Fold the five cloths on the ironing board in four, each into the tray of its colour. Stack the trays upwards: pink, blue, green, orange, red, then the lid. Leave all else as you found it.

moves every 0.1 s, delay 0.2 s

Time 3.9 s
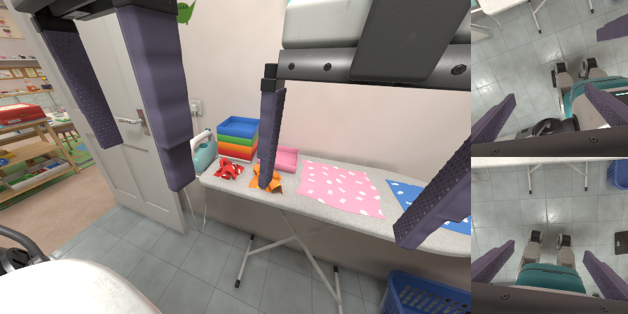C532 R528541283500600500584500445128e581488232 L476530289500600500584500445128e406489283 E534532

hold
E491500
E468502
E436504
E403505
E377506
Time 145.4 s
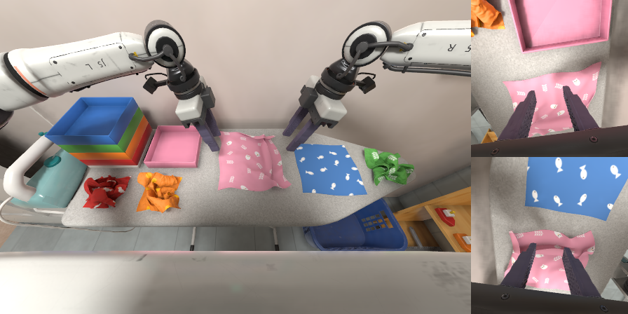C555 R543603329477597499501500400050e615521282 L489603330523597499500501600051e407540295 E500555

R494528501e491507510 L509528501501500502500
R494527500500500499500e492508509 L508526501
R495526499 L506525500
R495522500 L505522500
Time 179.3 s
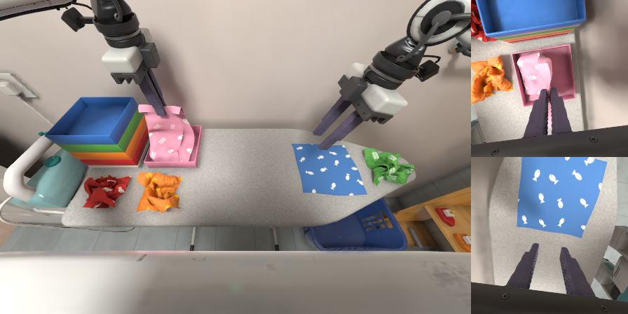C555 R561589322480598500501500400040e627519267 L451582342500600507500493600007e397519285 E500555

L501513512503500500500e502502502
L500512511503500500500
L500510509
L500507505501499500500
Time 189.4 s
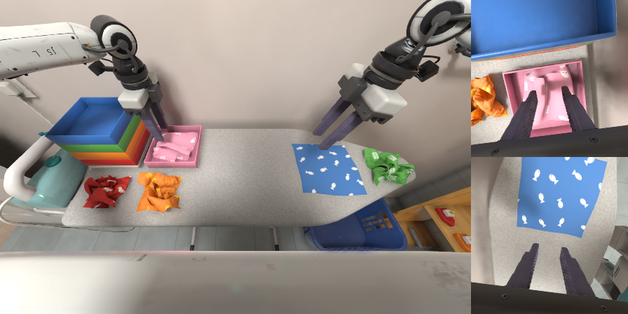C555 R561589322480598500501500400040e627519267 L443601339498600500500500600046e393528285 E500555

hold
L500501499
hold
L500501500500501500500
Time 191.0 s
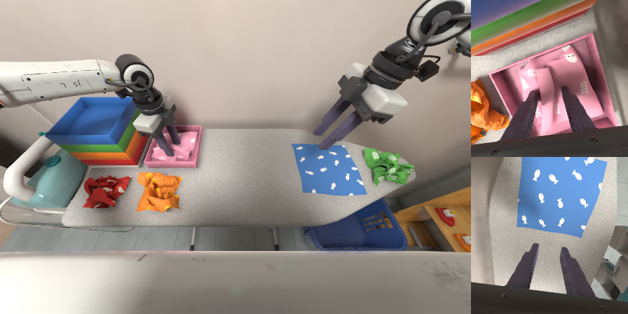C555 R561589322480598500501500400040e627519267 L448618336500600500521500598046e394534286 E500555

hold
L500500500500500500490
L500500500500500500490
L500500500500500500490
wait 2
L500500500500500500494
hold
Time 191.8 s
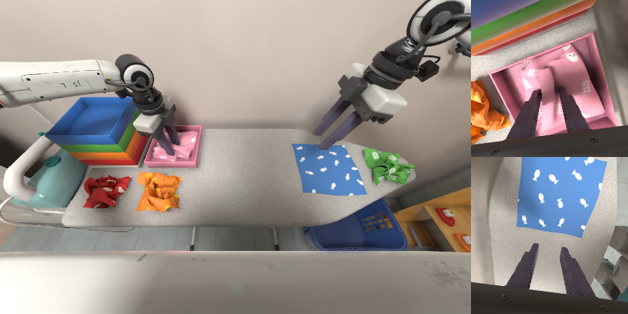C555 R561589322480598500501500400040e627519267 L448618336500600500521500598036e394534286 E500555

L500500500500500500494
hold
hold
L500500500500500500490
L500500500500500500490
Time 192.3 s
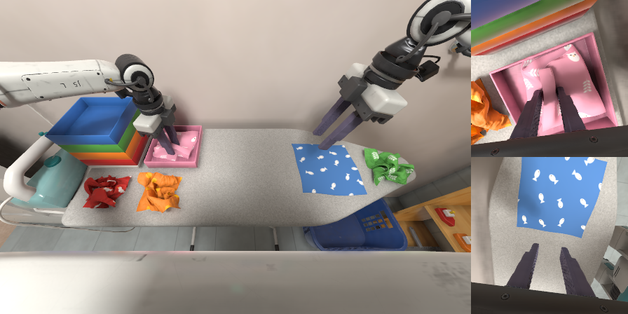C555 R561589322480598500501500400040e627519267 L448618336500600500521500598030e394534286 E500555

L500500500500500500496
hold
hold
hold
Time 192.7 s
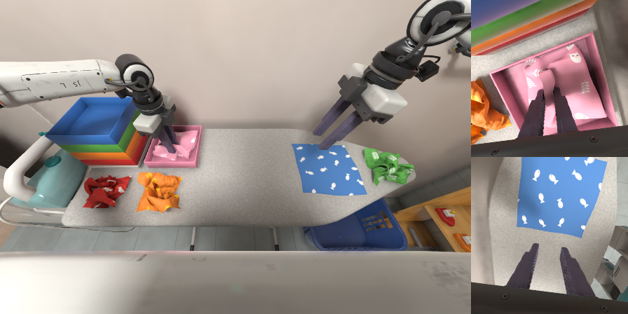C555 R561589322480598500501500400040e627519267 L448618336500600500521500598017e394534286 E500555

L499501500500500500492
L499501500500500500492
L500500500500500500495
L500500500
hold
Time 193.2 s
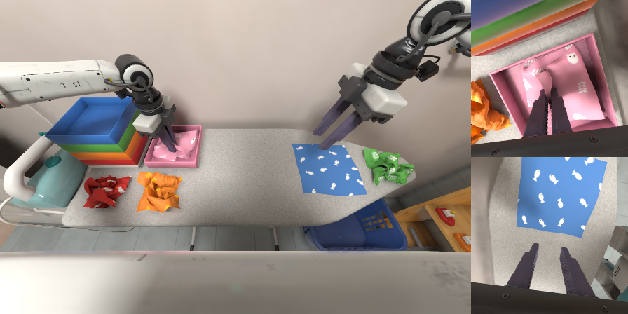C555 R561589322480598500501500400040e627519267 L447618336500600500521500598004e394534286 E500555

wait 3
L500499500
L500494501
L500487503
L500482505
L501481506500499500500
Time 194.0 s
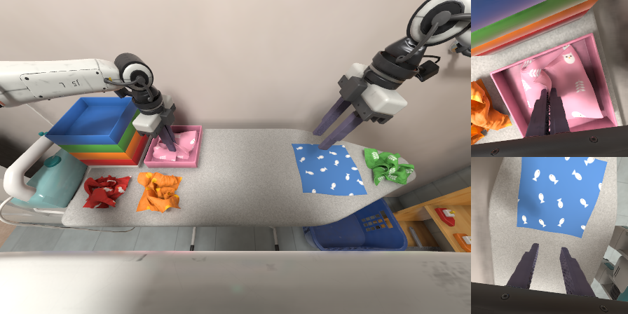C555 R561589322480598500501500400040e627519267 L447616337500600500521500598004e394533286 E500555

L501481507500497500500e504490502
L500480508500496500500e505488502
L500480508500495500500
L501481508500494500500
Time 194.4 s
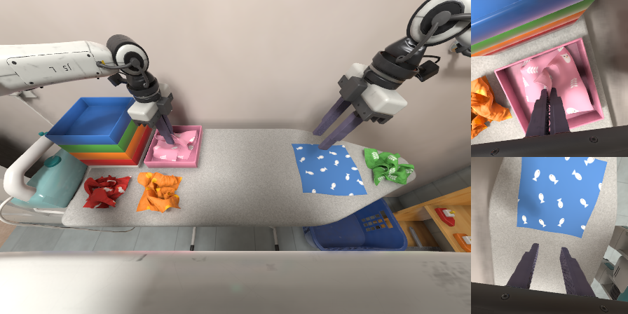C555 R561589322480598500501500400040e627519267 L447608340500600500518500598004e395529287 E500555

L501483508500495500500
L501486507500495500500
L501492504
hold
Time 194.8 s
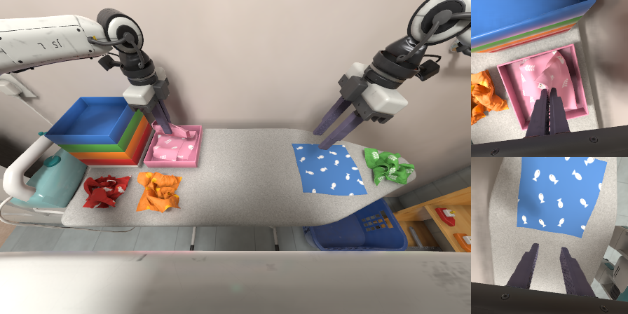C555 R561589322480598500501500400040e627519267 L448599343500600500509500600004e397526288 E500555

hold
hold
hold
R502500500 L500488499
R504499500 L500475497500501500500
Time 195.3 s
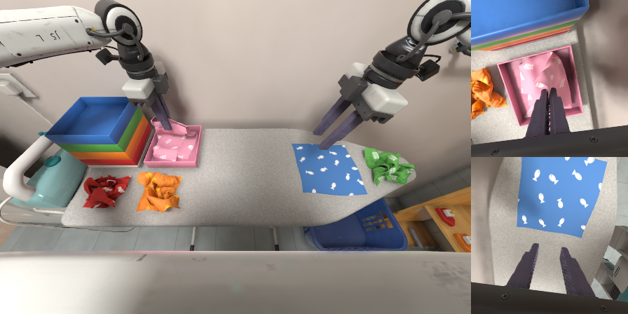C555 R561589322480598500501500400040e627519267 L448598343500600500508500600004e398526288 E500555

R506498500 L500468496500502500500
R507498500 L500468495
R508498500 L501468495499501500500
R509498500 L502467494499502500500
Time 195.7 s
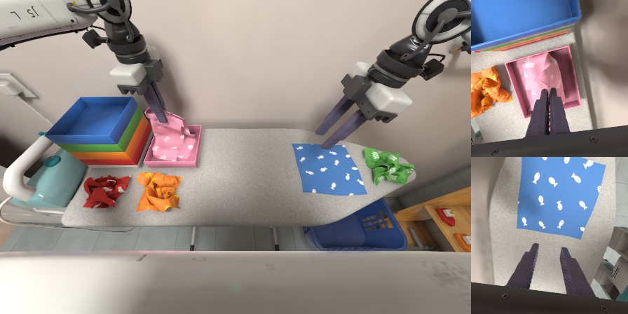C555 R564588322479598500501500400040e628519266 L448584342500600500510500599004e397521286 E500555

R511499500 L503467493
R512500500 L503467493500502501500
R513500499 L506466492500507500500e505482497
R515500498 L510464491500511500500
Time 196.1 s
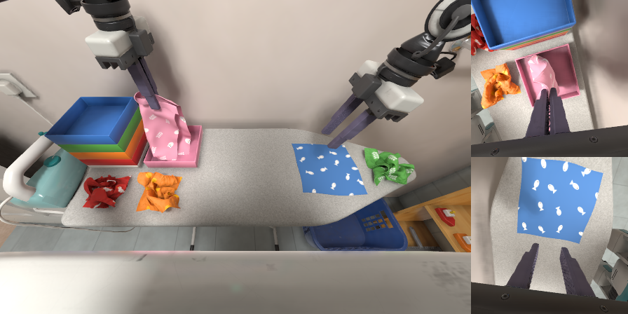C555 R569588322479598500501500400040e629521263 L449569339500600500515500599004e398515285 E500555

R518500497 L517462490500513500500
R520500496 L524463489500514500500
R520500496 L529468489500515500500e521481503
R519500496 L530476488500515500500e521479501
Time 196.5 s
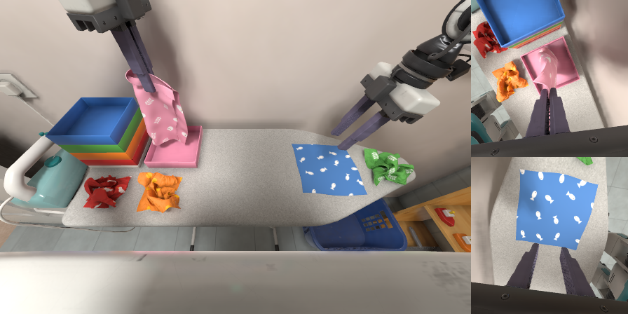C555 R577588320479598500501500400040e632523259 L458553334500600500534500594004e403508285 E500555

R516500496 L529487489500515499500e517485501
R514500497 L528496490500515498500
R513501498 L528501491500516497500
R512500498 L529501491501516496500
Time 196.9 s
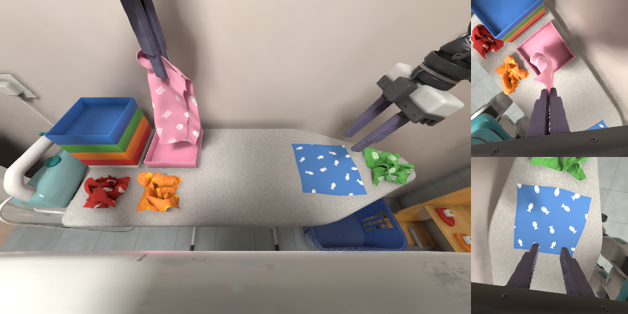C555 R583588319479598500501500400040e635525254 L469548330501600500552499585004e411501286 E500555

R511500498 L529501491501515496500
R511500498 L529502491501515497500
R510500498 L530503491501515497500
R510500499 L531503492501515496500
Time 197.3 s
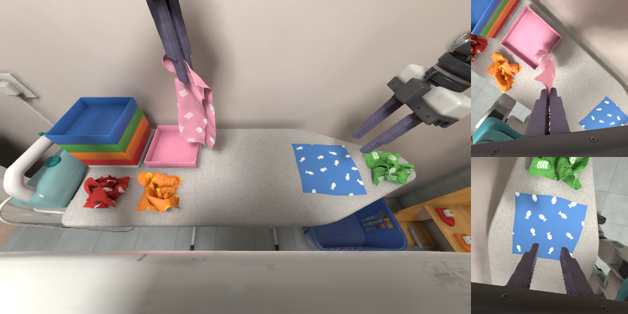C555 R588588318479598500501500400040e636527251 L482549326506600501571495571004e416502289 E500555

R509500499 L531502492501515496500e514500505
R508500498 L531502493501515496500
R508500497 L532503494501515496500
R507500498 L533503495502514497500
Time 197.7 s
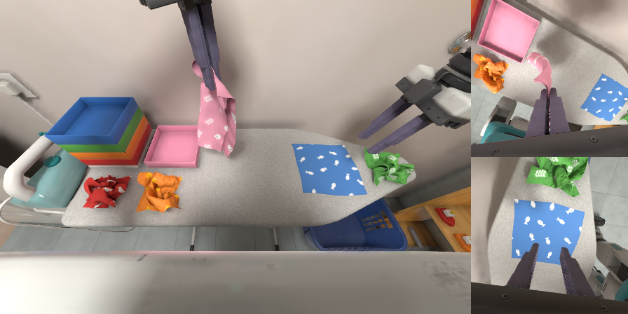C555 R592588317479598500501500400040e637528249 L495550323512599500584490553004e422503291 E500555

R506500498 L534503496502513497500
R506500498 L535503497502513496500
R506500498 L535504497503512496500
R506500498 L536504497503512496500
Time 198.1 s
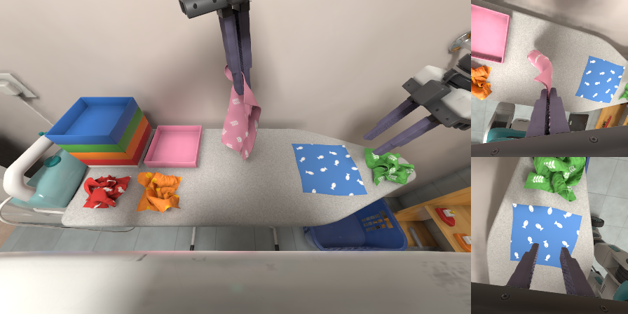C555 R595588316479598500501500400040e638529247 L512552321517599500593484532004e432504295 E500555

R505500497 L536504497502512496500
R505500498 L536505498502511496500e524502502
R504500498 L535505499503510496500
R503500498 L534505499503510497500
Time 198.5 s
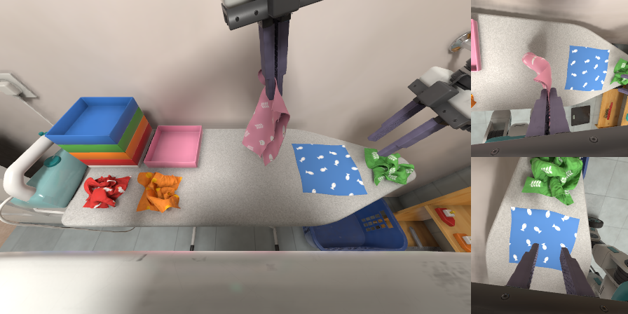C555 R597588315479598500501500400040e638530246 L528554320522598500596478515004e443506296 E500555

R503500498 L532505499502510497500
R503500498 L529504499502508497500
L518502499502505498500
hold
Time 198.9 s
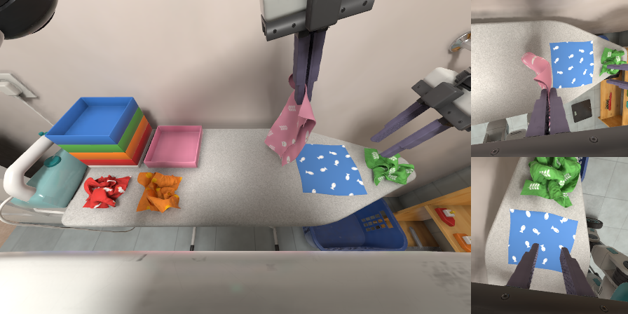C555 R599588314479598500501500400040e639531244 L541556319526597500597474501004e453508296 E500555

hold
hold
L500500500
hold
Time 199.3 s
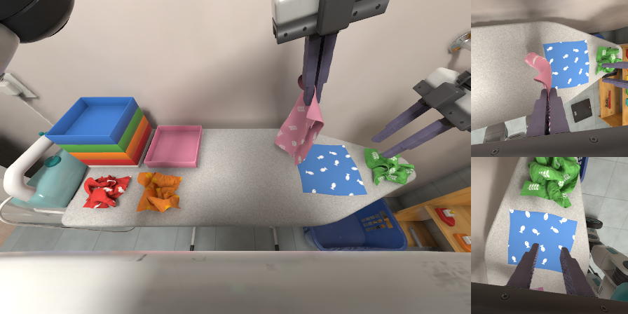C555 R599588314479598500501500400040e639531244 L542556319526597500597474500004e455508296 E500555

hold
hold
hold
hold
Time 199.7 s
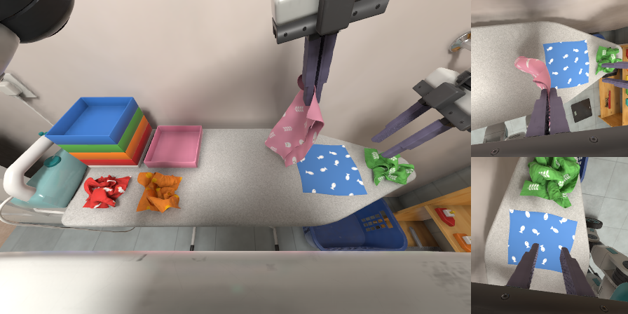C555 R599588314479598500501500400040e639531244 L542556319526597500597474500004e455508296 E500555

hold
hold
hold
hold
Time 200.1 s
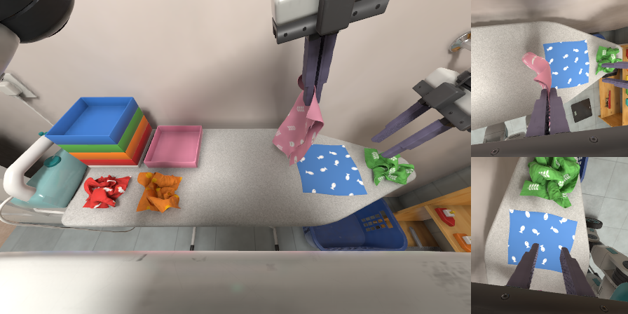C555 R599588314479598500501500400040e639531244 L542556319526597500597474500004e455508296 E500555

hold
hold
hold
hold
